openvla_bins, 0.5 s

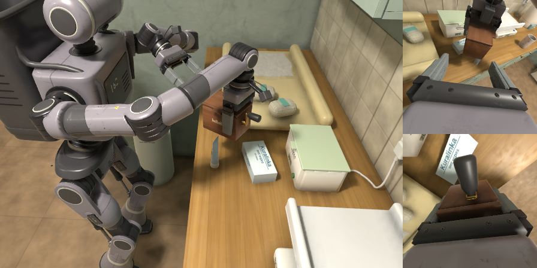R 107 -38 876, 0 76 64, -62 51 -60, 94. L -34 -178 941, 68 72 -11, -59 46 -67, 94. Camera 708, 0 -76 -65

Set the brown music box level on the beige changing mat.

129 110 177 129 103 107 146 146 147 135 145 107 111 255
